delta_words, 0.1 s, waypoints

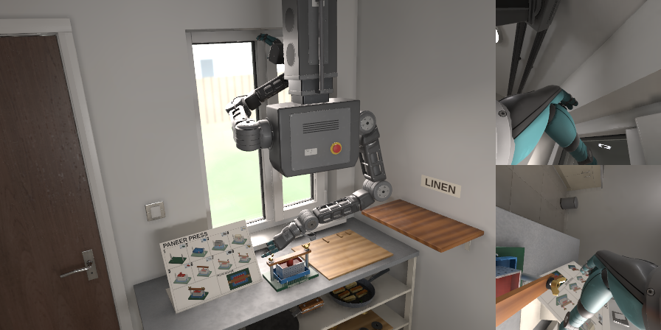R 43 802 1355, -65 61 45, -55 3 -83, 69, tips 16 -11 123, 15 104 124, 7 44 74, -10 40 66. L 91 -86 1713, -72 -11 69, 29 85 44, 96, tips 15 12 123, 21 -106 124, 4 -106 125, -13 -107 122. Base. Camera 982, -2 28 96, 100 7 0

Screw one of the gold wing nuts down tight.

R down 1 tipright 1 close 1t499502500i500499500m500500499r500500499 L right 0 B500500500
